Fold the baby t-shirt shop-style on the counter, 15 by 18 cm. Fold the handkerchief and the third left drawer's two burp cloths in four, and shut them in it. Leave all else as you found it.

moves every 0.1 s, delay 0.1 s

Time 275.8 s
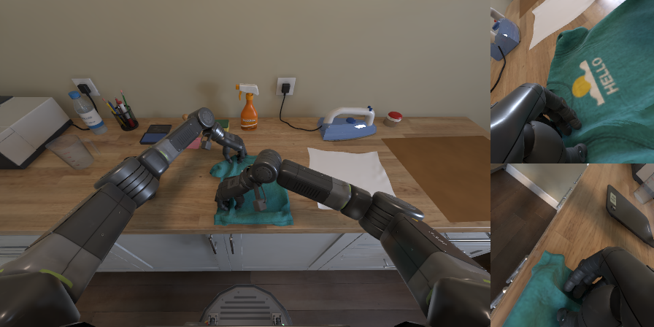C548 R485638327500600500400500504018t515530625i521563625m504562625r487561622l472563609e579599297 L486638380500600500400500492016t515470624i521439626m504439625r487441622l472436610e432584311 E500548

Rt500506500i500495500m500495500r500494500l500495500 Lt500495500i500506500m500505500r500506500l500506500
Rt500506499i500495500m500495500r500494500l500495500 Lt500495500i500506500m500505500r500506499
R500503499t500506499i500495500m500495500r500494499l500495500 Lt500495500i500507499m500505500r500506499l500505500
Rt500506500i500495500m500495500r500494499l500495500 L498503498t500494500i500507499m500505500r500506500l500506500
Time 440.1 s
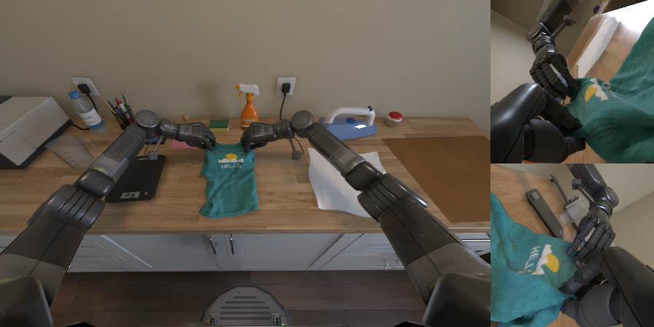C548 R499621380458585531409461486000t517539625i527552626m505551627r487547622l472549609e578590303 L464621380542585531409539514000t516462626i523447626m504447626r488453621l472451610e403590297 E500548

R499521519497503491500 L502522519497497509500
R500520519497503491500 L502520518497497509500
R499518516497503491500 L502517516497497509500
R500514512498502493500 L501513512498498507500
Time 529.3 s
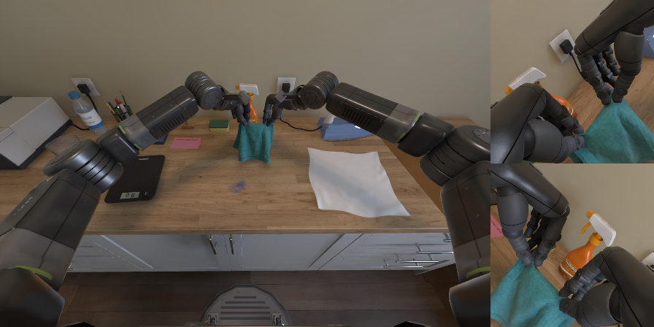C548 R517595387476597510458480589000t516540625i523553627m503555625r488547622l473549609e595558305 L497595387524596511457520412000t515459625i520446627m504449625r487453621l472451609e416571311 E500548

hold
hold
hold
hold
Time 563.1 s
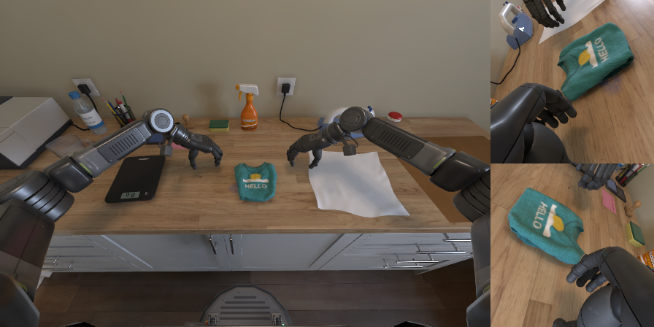C548 R549623361500600500404500529047t515517625i521577626m504581625r488580621l472579609e610570291 L462623361500600500403501474060t515495625i521420625m504420625r488419622l473417609e392578296 E500548

R495489493500516500500t500502500i500496500m500495500r500495500l500497500 L498489494500486500500t500489500i500505500m500505500r500505500l500505500
R495490492500516500500m500500499r500497500 L499490493500486500500t500489500i500503500m500503500r500503500l500502500
R495491491500515500500t501508498i500494499m500499499 L499491492500486500500t500500499
R494492491500515500500t500501500i500499500m500499500e507491494 L499492492500486500500t500494499i500505499m500504499l500501500
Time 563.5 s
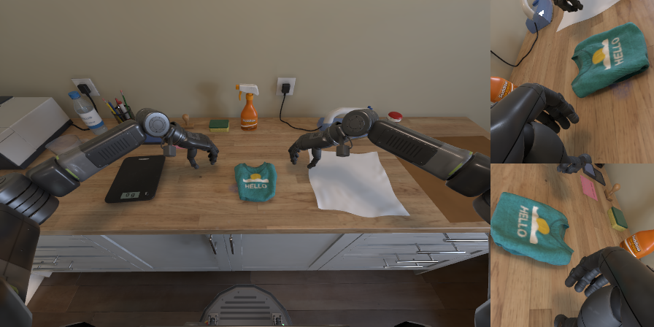C548 R547619358500600500414500551035t515522624i521570625m504574625r488572621l472574609e615566286 L461619359500600500411500454039t515482624i521428625m504428625r488427622l473426609e387576292 E500548

R493492491500516500500t500508499i500496499m500497500 L498492492500486500500t500496500i501500500m500501500r500501500
R492493491500516500500t499498501i500502501m500498501 L498493492500485499500t500493500i500502500m500501500
R492493491500516500500i500502500 L498493491500485500500t501487498i500505499m500502500
R492494491500516500500 L499494491499486500500t500499500i499500500m500499500
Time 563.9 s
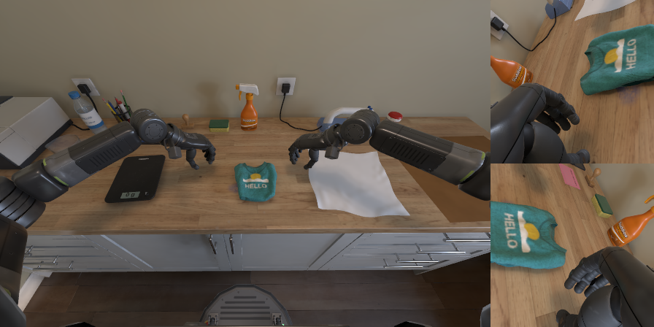C548 R544616355500600500427500569032t515524624i521570626m504571625r488572621l472574609e617563284 L461617356501600500423501437029t516475624i521432625m504430625r488428622l473426609e383575289 E500548

R493495490500516500500 L499495491499486500500i500497500
R493496490500515500500 L499496491500486500500t499506501
R493496490500515500500 L499496490500486500500e495496496
R492496490500516500500 L498496490500486500500
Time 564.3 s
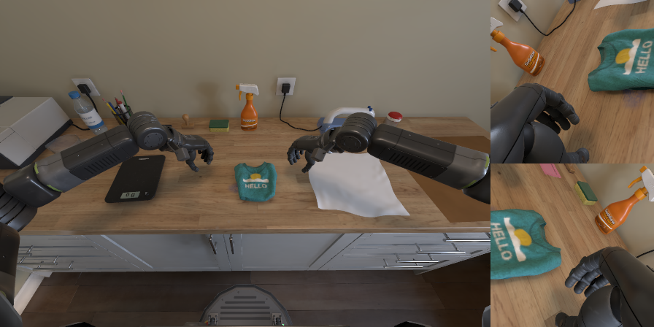C548 R542615352500600500444500583034t515523625i521571625m504571626r488572621l472574609e618563284 L460615353501600500436500423033t515477624i521429625m504429625r488428622l473426609e381574288 E500548

R492496490500516500500 L498496490500486500500
R493497490500516501500 L498496490500486500500
R493497490500516501500 L498496490500486500500
R493497490500516500500 L498497489500485500500
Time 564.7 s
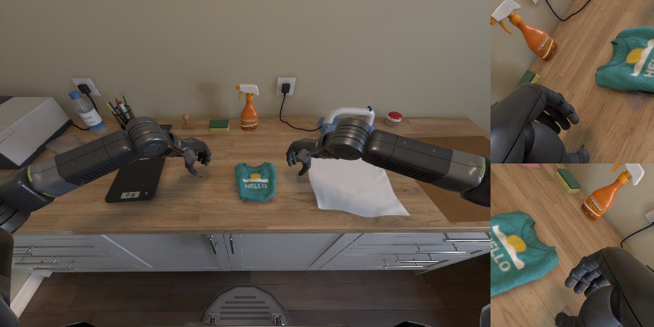C548 R539614348500600500461500592034t515523625i521571625m504571626r488572621l472574609e617564285 L460614350501600500451500413034t515478624i521429625m504429625r488428622l473426609e381573287 E500548

R493497490500515499500e493500509 L497497488500485500500
R493497489500515500500e491499510 L497497488500486500500
R493498489500515500500 L496497488500487500500
R493499489500515500500 L497498488500487500500
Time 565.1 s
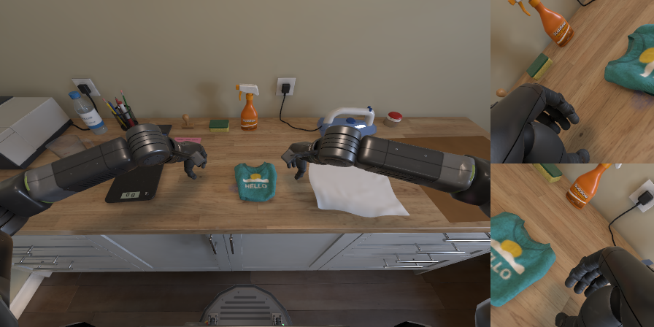C548 R536613344500600500484500599034t515523625i521571625m504571626r488572621l472574609e613565289 L458613345501600500471501404034t515478624i521429625m504429625r488428622l473426609e380574286 E500548

R494499490500513500500 L497498489499488501500
R495498492500510500500 L498499491499491501500
R496499494500507500500 L499499493500494500500
R498499497500504500500 L500499495500497500500
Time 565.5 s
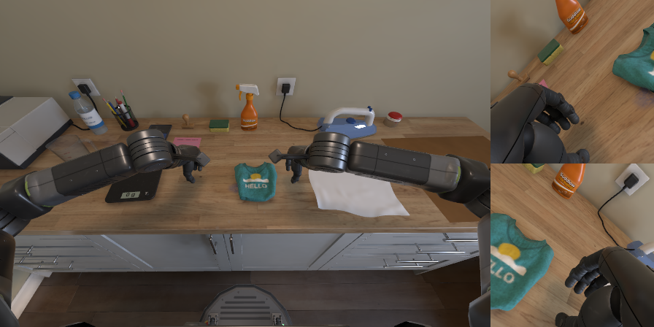C548 R534613341500600500499500600034t515523625i521571625m504571626r488572621l472574609e610566292 L457613342501600500485500401034t515478624i521429625m504429625r488428622l473426609e381575286 E500548

hold
L500499499
L500499499500500500500
hold
L500499499
hold
B500496500
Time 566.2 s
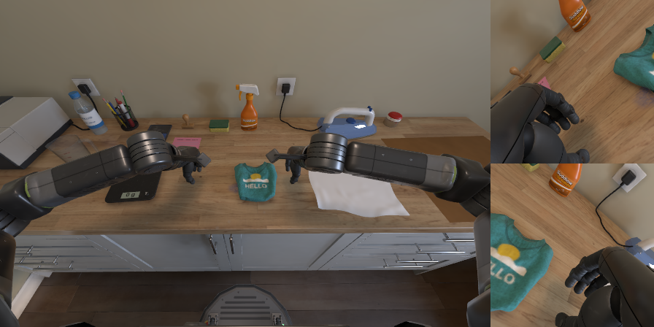C548 R534613341500600500501500600034t515523625i521571625m504571626r488572621l472574609e610566292 L457613341501600500486500401034t515478624i521429625m504429625r488428622l473426609e381575286 E500548

B500488500
B500479500
B500470500
B500463500
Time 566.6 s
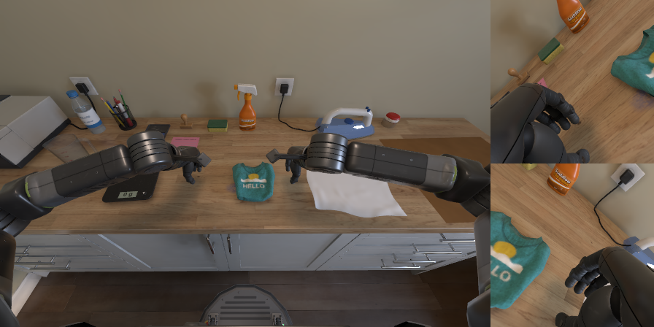C548 R535613341500600500501500600034t515523625i521571625m504571626r488572621l472574609e614566292 L458613341501600500486500401034t515478624i521429625m504429625r488428622l473426609e385575286 E500548

B500456500
B500451500
B500445500
B500441501
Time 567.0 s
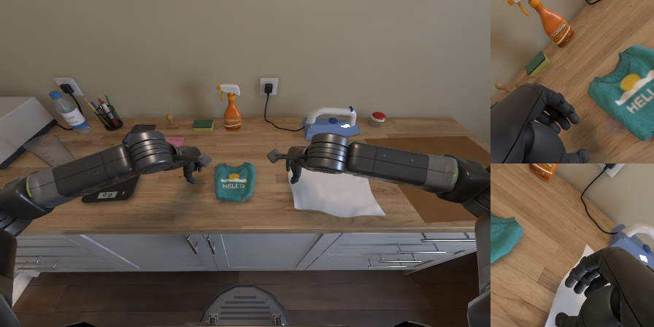C548 R534613341500600500501500600034t515523625i521571625m504571626r488572621l472574609e614566292 L458613341501600500486500401034t515478624i521429625m504429625r488428622l473426609e385575286 E500548

B500439501
B500437500
B500436500
B500438500
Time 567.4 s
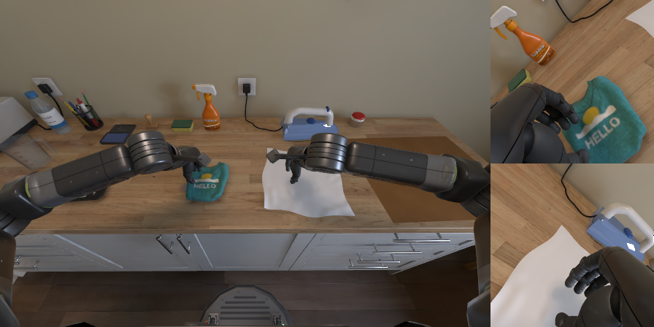C548 R534613341500600500501500600034t515523625i521571625m504571626r488572621l472574609e613566292 L457613341501600500486500401034t515478624i521429625m504429625r488428622l473426609e384575286 E500548

B500440500
B500442500
B500446500
B500451500
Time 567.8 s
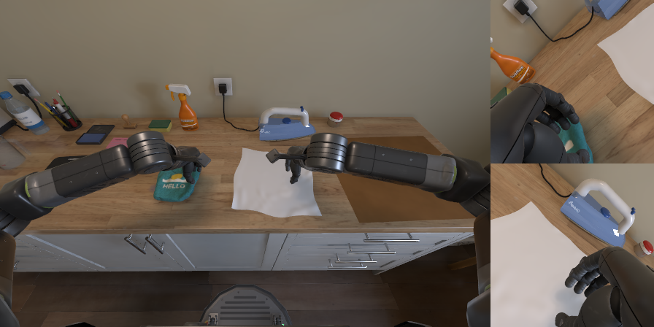C548 R533613341500600500501500600034t515523625i521571625m504571626r488572621l472574609e612566292 L457613341500600500486500401034t515478624i521429625m504429625r488428622l473426609e383575286 E500548

B500458500
B500464500
B500471500
B500480501
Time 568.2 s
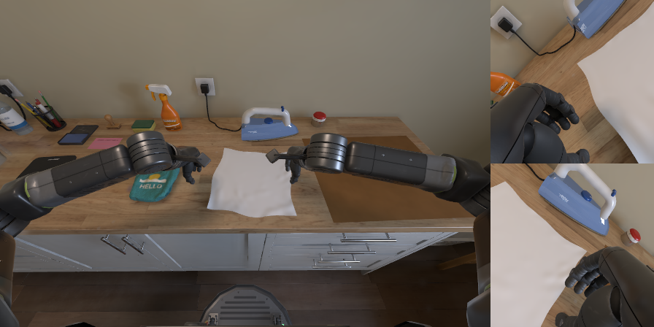C548 R533613341499600500501500600034t515523625i521571625m504571626r488572621l472574609e609566292 L457613341500600500486500401034t515478624i521429625m504429625r488428622l473426609e379575286 E500548

B500489500
hold
hold
hold
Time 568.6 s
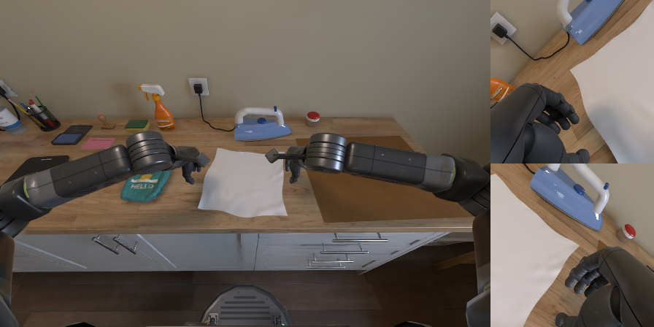C548 R533613341500600500501500600034t515523625i521571625m504571626r488572621l472574609e608566293 L457613341500600500486500401034t515478624i521429625m504429625r488428622l473426609e379575286 E500548

hold
hold
R501502502500501500500 L504500503
R499504505 L505503508
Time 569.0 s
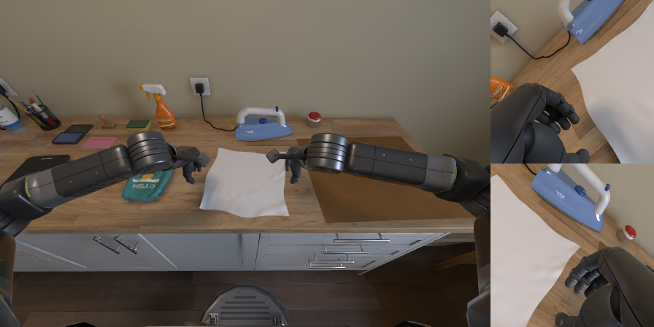C548 R534613341500600500501500600034t515523625i521571625m504571626r488572621l472574609e610566292 L457613341501600500486500401034t515478624i521429625m504429625r488428622l473426609e381576286 E500548

R496508510500502500500 L506507514
R494511513500503500500 L507509518
R493514514500504500500 L509512521500499500500
R494516515500505500500 L510514523
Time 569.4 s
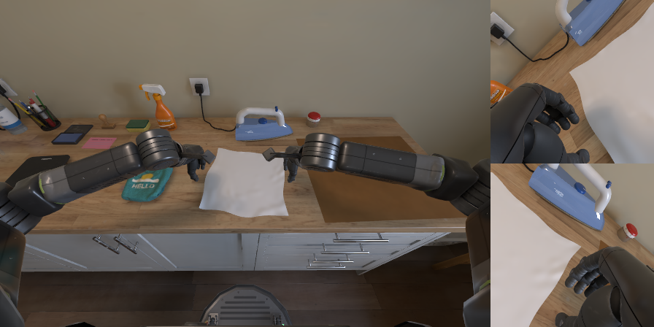C548 R532617346500600500504500600034t515523625i521571625m504571626r488572621l472574609e606569295 L460616348501600500486500401034t515478624i521429625m504429625r488428622l473426609e386578290 E500548

R495518514500504500500 L510516522
R495518514501504500500 L510517521501500501500
R495519512 L510519521
R495520511500502500500 L510520519
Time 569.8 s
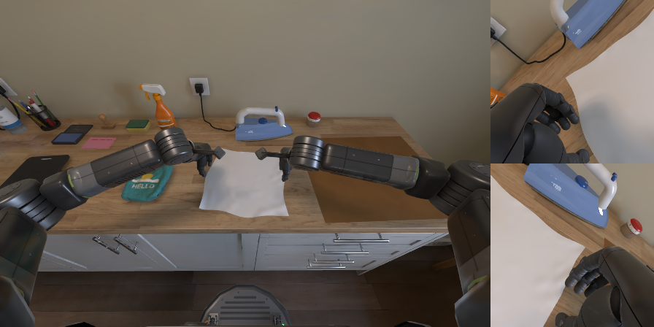C548 R530624352500600500510500599034t515523625i521571625m504571626r488572621l472574609e601573298 L464623357500600500486500401034t515478624i521429625m504429625r488428622l473426609e392582294 E500548

R497520508500501500500 L507521514
R499519504e495507501 L504521508
R500515501e498504500 L502518504
R500510499 L500513501
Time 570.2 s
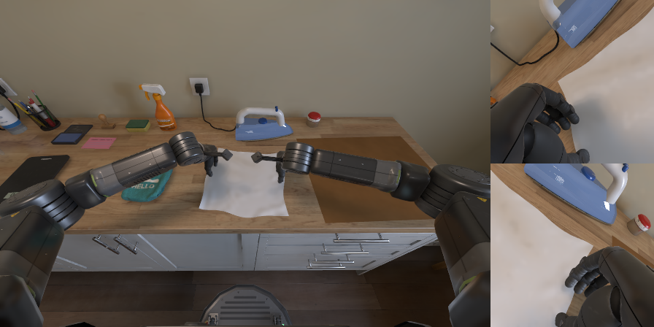C548 R529633355500600500511500599034t515523625i521571625m504571626r488572621l472574609e599576298 L466632362499600500486500401034t515478624i521429625m504429625r488428622l473426609e396585295 E500548

R500505499 L500507499
hold
hold
R500499499
